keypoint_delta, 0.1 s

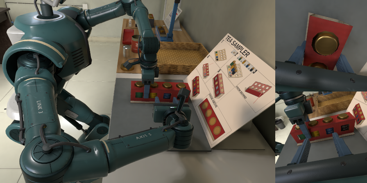R 123 414 516, -1 26 96, 100 0 1, 54. L 60 472 653, 1 100 0, -1 0 100, 62. Base. Camera 519, 3 59 81, 100 -5 0

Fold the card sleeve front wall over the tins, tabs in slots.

R500499500499501500499500500 L500498501500500494499500506 B500500500
